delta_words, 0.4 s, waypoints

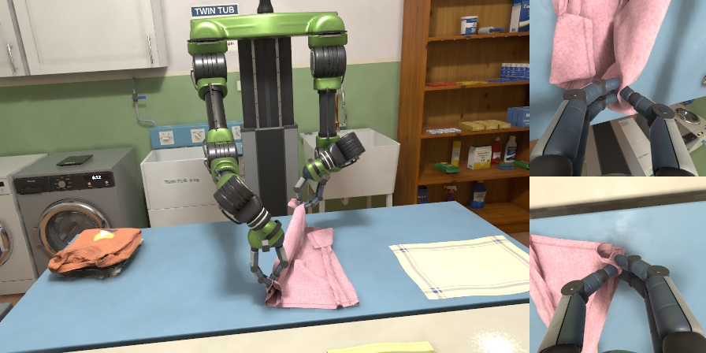R -21 539 826, 1 99 -15, -100 0 -8, 0, tips 0 -8 144, 12 4 146, -12 4 146. L 103 474 1156, -39 92 -4, -92 -39 -8, 0, tips 0 10 146, 12 -6 146, -12 -6 147. Base. Camera 1458, -2 31 95, 100 6 0

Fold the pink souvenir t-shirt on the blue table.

R left 5 up 11 away 2 tipaway 0t500525485i500479488m500480489 L left 12 up 40 near 5 tipleft 3t500472483i500520490m500521489 B500500500
